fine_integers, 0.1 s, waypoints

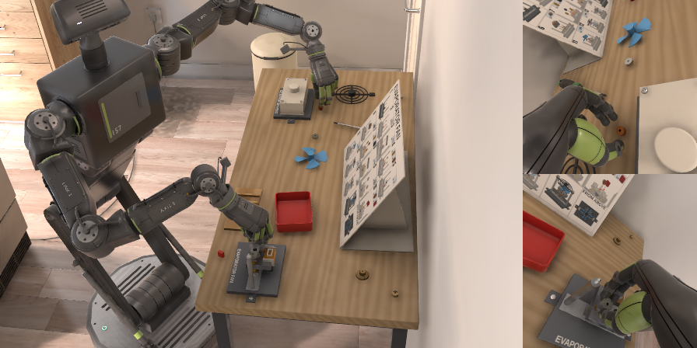R 557 -39 955, 0 0 -100, 91 41 0, 10, tips 14 34 124, 24 59 125, 6 59 125, -10 40 61, -21 39 55. L 316 627 901, -1 0 -100, -85 52 0, 28, tips 15 -25 124, 23 -68 125, 6 -68 125, -10 -40 66, -22 -39 60. Base. Camera 1350 -927 2193, -49 58 -65, 80 60 -7
55733,-3906,95545,-17001,-26414,20,1047,1384,3389,12385,2390,5922,12487,575,5950,12489,-954,4019,6061,-2067,3923,5456,31606,62656,90080,15289,-27367,24,2849,1530,-2492,12414,2325,-6843,12531,597,-6839,12497,-990,-3982,6599,-2166,-3869,5992,0,0,0

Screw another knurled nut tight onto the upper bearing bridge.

55830,-3796,95536,-22979,-21415,42,0,1657,4998,11872,2256,5284,12284,556,5201,12184,-957,4027,5827,-2058,3922,5303,31601,62702,90034,15238,-27517,15,2726,1541,-2488,12412,2296,-7000,12532,597,-6823,12491,-995,-3980,6590,-2146,-3866,6002,17,37,-6
